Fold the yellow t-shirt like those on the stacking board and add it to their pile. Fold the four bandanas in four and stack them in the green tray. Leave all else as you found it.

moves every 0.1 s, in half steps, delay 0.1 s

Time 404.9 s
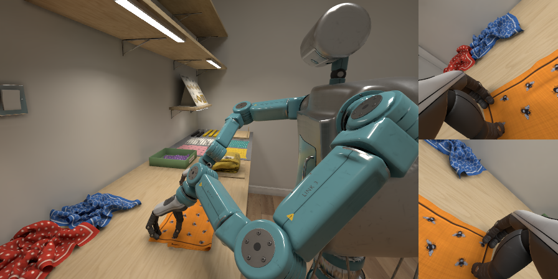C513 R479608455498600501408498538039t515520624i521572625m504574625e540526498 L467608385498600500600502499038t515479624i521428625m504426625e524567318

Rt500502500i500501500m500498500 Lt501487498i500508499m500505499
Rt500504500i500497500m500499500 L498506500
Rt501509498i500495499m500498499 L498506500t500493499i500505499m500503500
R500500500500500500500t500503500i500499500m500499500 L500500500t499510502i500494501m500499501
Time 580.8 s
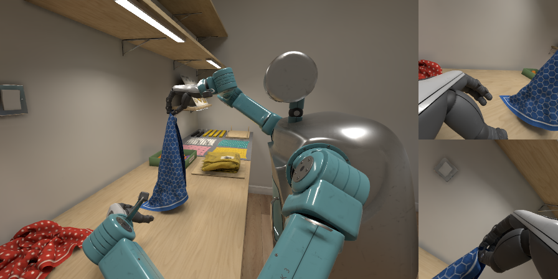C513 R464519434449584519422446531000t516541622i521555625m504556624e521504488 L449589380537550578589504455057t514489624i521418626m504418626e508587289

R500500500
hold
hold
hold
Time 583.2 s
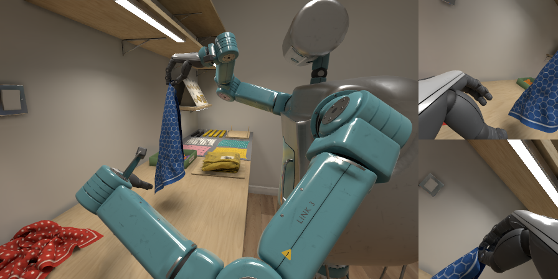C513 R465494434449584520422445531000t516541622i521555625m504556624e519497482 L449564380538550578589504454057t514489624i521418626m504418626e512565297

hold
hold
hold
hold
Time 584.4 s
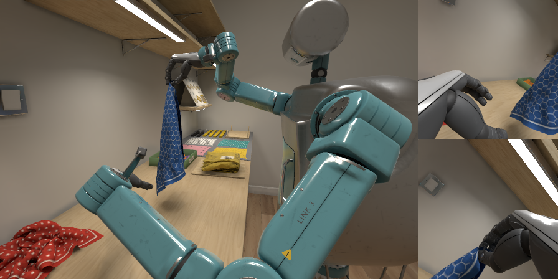C513 R464494434449584520422446531000t516541622i521555625m504556624e519497482 L449564380538550578589504454057t514489624i521418626m504418626e512565297

hold
hold
hold
hold
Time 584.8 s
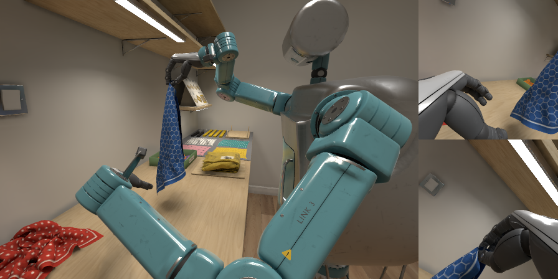C513 R464494434449584520422446531000t516541622i521555625m504556624e519497482 L449564380538550578589504454057t514489624i521418626m504418626e512565297

hold
hold
hold
hold
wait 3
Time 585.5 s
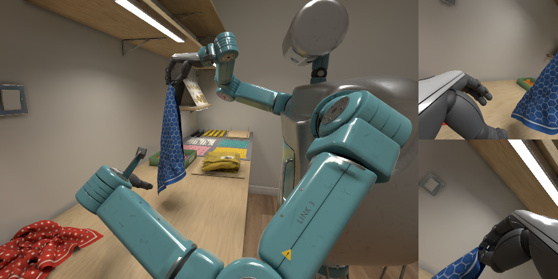C513 R464494434449584520422446531000t516541622i521555625m504556624e519497482 L449564380538550578589504454057t514489624i521418626m504418626e512565297

hold
hold
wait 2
R498500501 L501500502500496500500t501495500i500504500m500505500
R494500501500502500500e502490499 L505500505502492500500i500502500m500502499
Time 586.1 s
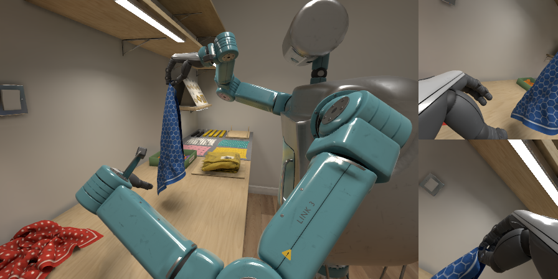C513 R464494434449584520422446531000t516541622i521555625m504556624e519497482 L449564380537550578589504455056t514489624i521418626m504418626e512565297

R490500500500506500500e503480495 L508502508502488500500t501491499i500505499m500503499
R486500499501508502500e502478492 L512502511502484500500t501500500i500501500
R482502500501510502500e498482489 L515502516500480500500t500496500i500504500m500503500
R478502499502512500500e497484485 L518504519502476500500t499502500i500501500m500501500e514508495
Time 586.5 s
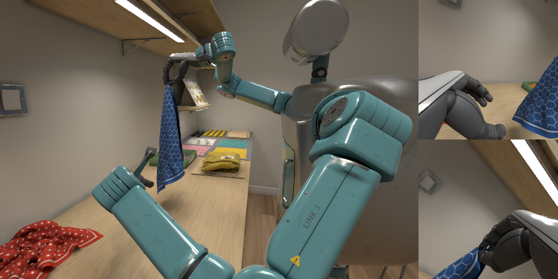C513 R462494434449583523424445534000t516541622i521555625m504556624e520494482 L451564382530549582593505464047t516483624i521421625m504421625e515566296

R478498499501512502500e496482481 L520500519502476500500e530518495
R478500499501512502500e496484483 L523502518504476499500t500502500i500499500e532526504
R477502501500512502500e496486481 L520502521504474499500
R475502500501512502500e498482481 L518502521502474500500
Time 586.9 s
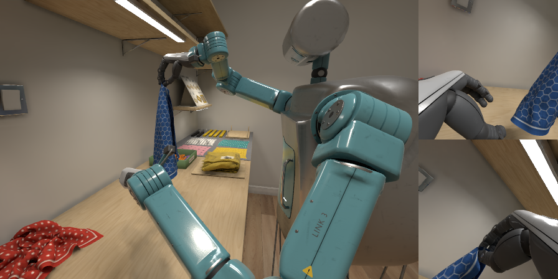C513 R457494434451583528428444540000t516541622i521555625m504556624e519491478 L455565387515548587598505480047t515484624i521423625m504422625e521570295

R476500498501512502500e497484479 L518502521502474500500
R478500499501512502500e497486479 L518502519502474500500
R478502499501512502500e497484477 L520502519502476500500
R477502501501512502500e497486477 L520502521502476500500
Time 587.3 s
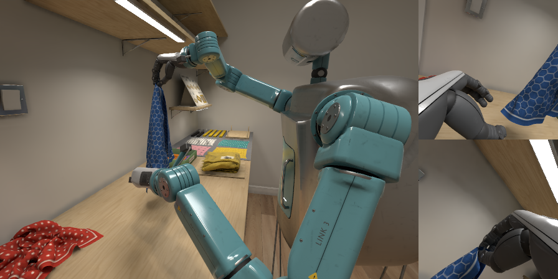C513 R452494434453582533432442546000t516541622i521555625m504556624e518488474 L458565391498546589600505499047t515484624i521422625m504422625e528578301

R478500499501512502500e496488474 L518502521502474500500
R478502499502512500500e496490474 L518504521502474500500
R476500498500512502500e497486470 L520502521502474500500
R476500498500512502500e496488472 L520502521502474500500e535522552
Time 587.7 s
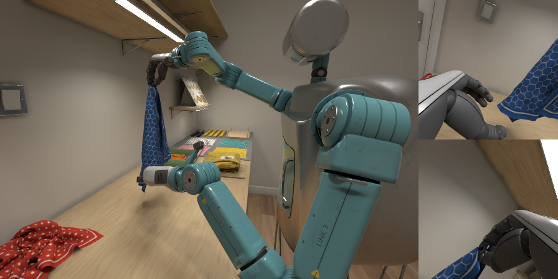C513 R448495434455581538437441551000t516541622i521555625m504556624e518485468 L461565395482545588598505517047t515484624i521422625m504422625e537585313

R476502498501510502500e497492470 L518502521502474500500e526514539
R475500500501512502500e497492470 L518502521502476500500e522508536
R477500501501512502500 L520504521502476499500e524508539
R478500499501512502500 L520502521502476500500e520506538
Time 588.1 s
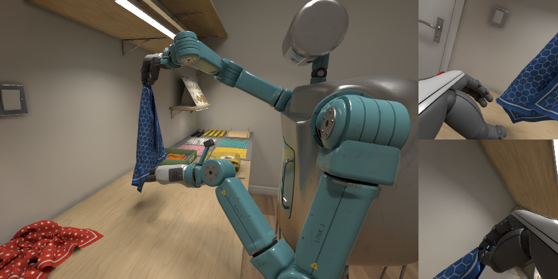C513 R443495434457580542443440556000t516541622i521555625m504556624e517483462 L464566399466543584594505535047t515484624i521422625m504422625e543589322

R480502499502510500500 L516502520502478500500e516504535
R484502500502508500500 L512502517502480500500e515502532
R488500499500506502500t501507498 L509500513500486500500e507500522
R492500500500504502500 L506500508500490500500e500500510
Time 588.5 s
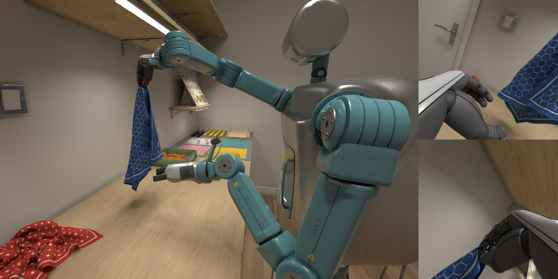C513 R439495434460579546447439559000t516541622i521555625m504556624e516483455 L467566403454542578587504549047t515484624i521422625m504422625e547590329

L503500503
Rm500498500
R500500500t501507498
Ri499493498
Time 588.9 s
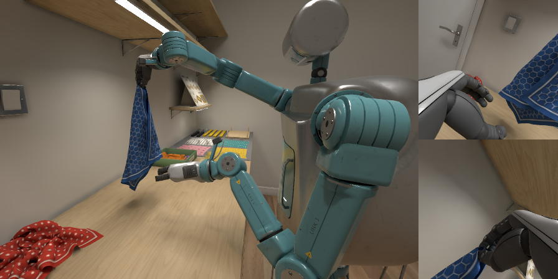C513 R438495434460579546448439560000t516542623i521555625m504555624e515484454 L468566403451542577585504552047t515484624i521422625m504422625e547590331

Rt501508497
Ri499492497m500498499
Rt501509497
hold
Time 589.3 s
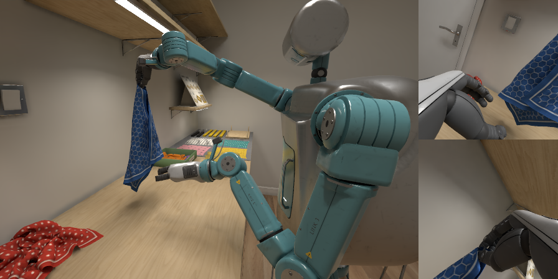C513 R438495434460579546448439560000t515541623i521555625m504555624e515484454 L468566403452542577585504552047t515484624i521422625m504422625e547590331

hold
hold
hold
hold
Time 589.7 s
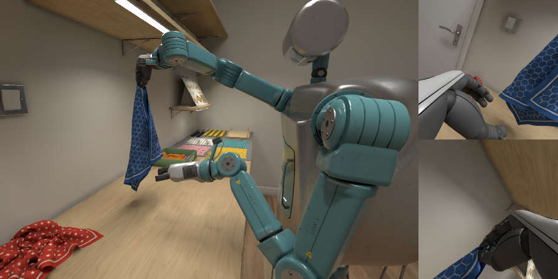C513 R438495434460579546448439560000t515542623i521556625m504555624e515484454 L468566403452542577586504552047t515484624i521422625m504422625e547590331

hold
hold
hold
hold
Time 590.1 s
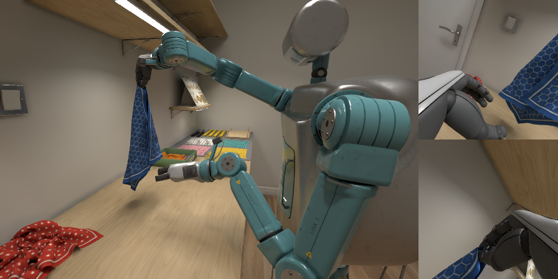C513 R438495434460579546448439560000t515542623i521556625m504555624e515484454 L468566403452542577586504552047t515484624i521422625m504422625e547590331

hold
hold
hold
hold
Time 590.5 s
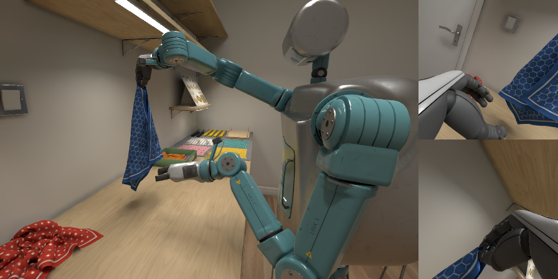C513 R438495434460579546448439560000t515542623i521556625m504555624e515484454 L468566403452542577586504552047t515484624i521422625m504422625e547590331

hold
hold
hold
hold
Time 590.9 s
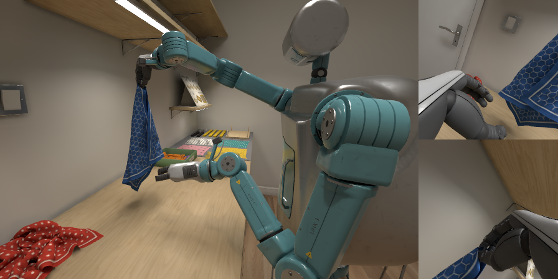C513 R438495434460579546448439560000t515542623i521556625m504555624e515484454 L468566403452542577586504552047t515484624i521422625m504422625e547590331

hold
L493496504500502500500t500497500i500503500m500503500e484498496
L486490507502504500500t500495500i500505500m500505500e469494493
L475484510502504500500e449490488
L468480513502506500500i500502500m500501500e436484485
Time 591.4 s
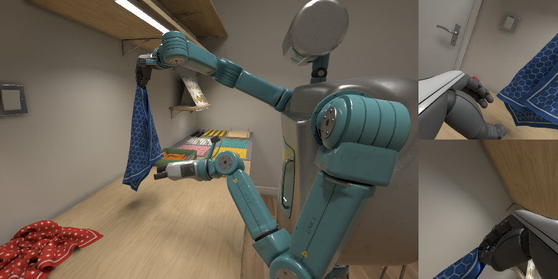C513 R438495434460579546448439560000t515542623i521556625m504555624e515484454 L466565405453541578586504550041t515481624i521426625m504425625e544589330

L464478514504508501500t500499500m500501500e430478481
L464478512504508501500t500498500i500502500e433474480
L464478514504508501500t500493499i500505499m500503500e436472483
L466476514504506501500t499500500i501500500m500500501e440470484
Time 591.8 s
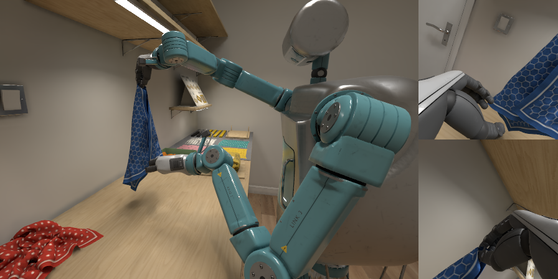C513 R438495434460579546448439560000t515542623i521556625m504555624e515484454 L459560407457539581589503546037t515479624i521428625m504427625e531585327

L471482510502506500500t500502500i500498500e452474486
L480488506502504500500m500499500e465480490
L491494504
hold
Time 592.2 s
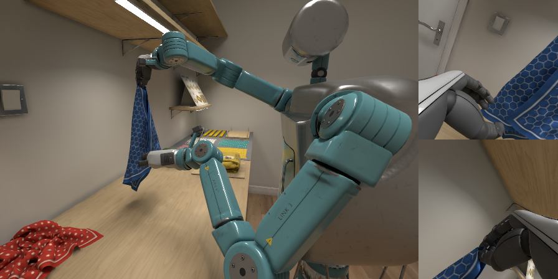C513 R438495434460579546448439560000t515542623i521556625m504555624e515484454 L453557410459537583590503543037t515479624i521427625m504427626e521580324

hold
hold
L498500501
L495502503
L493502503
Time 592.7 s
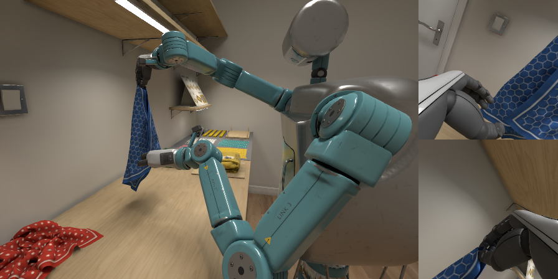C513 R438495434460579546448439560000t515542623i521556625m504555624e515484454 L453557410459537583590503543038t515480624i521427625m504427625e520579324

L493504504
L490504508
L487506509
L487506509
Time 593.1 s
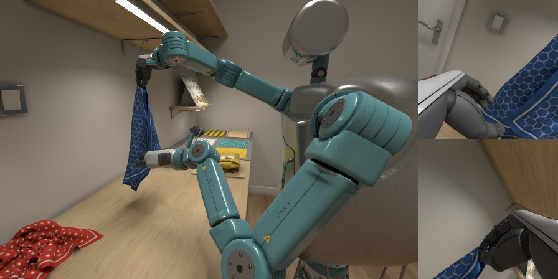C513 R438495434460579546448439560000t515542623i521556625m504555624e515484454 L451558411459537583590503543038t515480624i521427625m504427625e520579325

L487506509500500502500
L487504509e487492501
L487504509e482486498
L487504509e480486497
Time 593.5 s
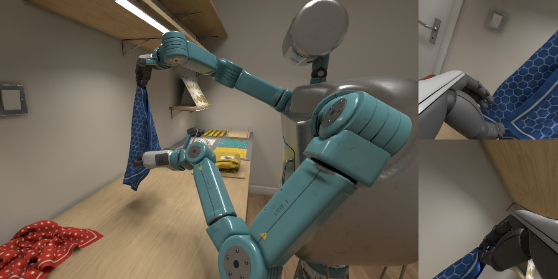C513 R438495434460579546448439560000t515542623i521556625m504555624e515484454 L448559413459537583590504543038t515480624i521427625m504427625e518578326

L489504512e484488500
L489502512
L489502512
L490502514
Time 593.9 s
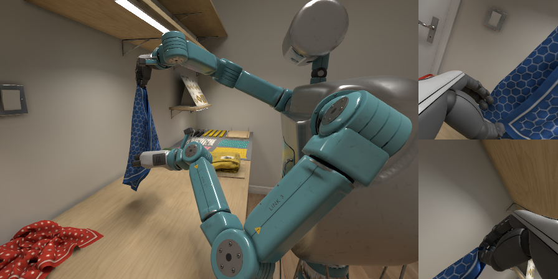C513 R438495434460579546448439560000t515542623i521556625m504555624e515484454 L446559416459537583590504543038t515480624i521427625m504427625e515576326

L490502514
L493502513
L495500511
L496500507
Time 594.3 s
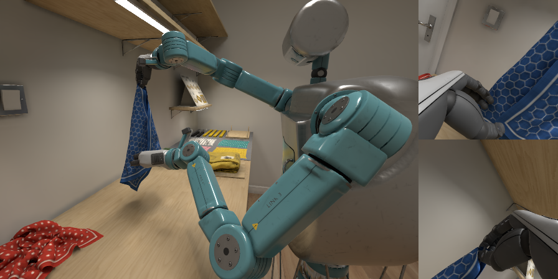C513 R438495434460579546448439560000t515542623i521556625m504555624e515484454 L444560418459537583590504543038t515480624i521427625m504427625e514575329

L497500505
hold
hold
hold
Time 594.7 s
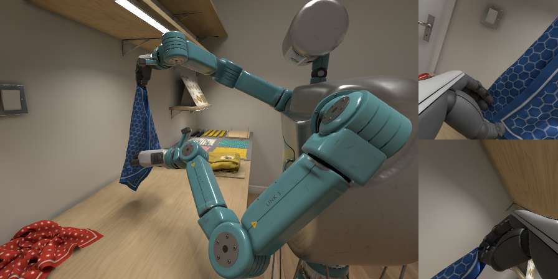C513 R438495434460579546448439560000t515542623i521556625m504555624e515484454 L444560419459537583590504543038t515480624i521427625m504427625e514575330

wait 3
L500500502
L497502505
L497502512
L496502516
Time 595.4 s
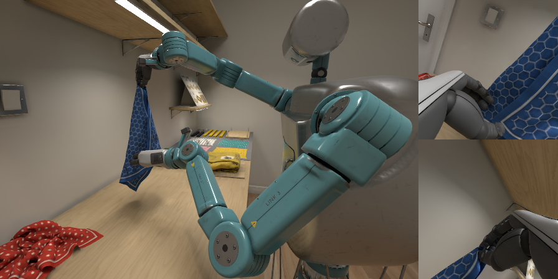C513 R438495434460579546448439560000t515542623i521556625m504555624e515484454 L443560420459537583590504543038t515480624i521427625m504427625e514575331

L498502518
L498504516
L500502516
L502502517500502498500
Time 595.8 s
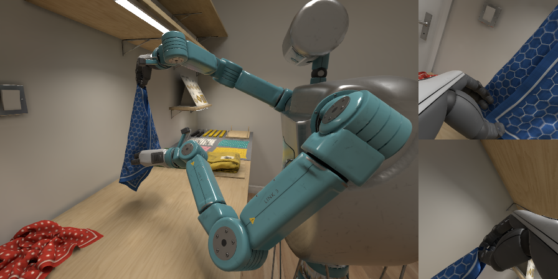C513 R438495434460579546448439560000t515542623i521556625m504555624e515484454 L443561423459537583590504543038t515480624i521427625m504427625e514575334

L502502517
L502502517e495494511
L503502513
L502502509
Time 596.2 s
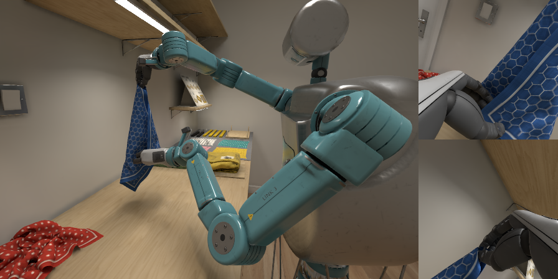C513 R438495434460579546448439560000t515542623i521556625m504555624e515484454 L443561427460537584591503542038t515480624i521427625m504427625e513574337

L503500505
hold
hold
hold
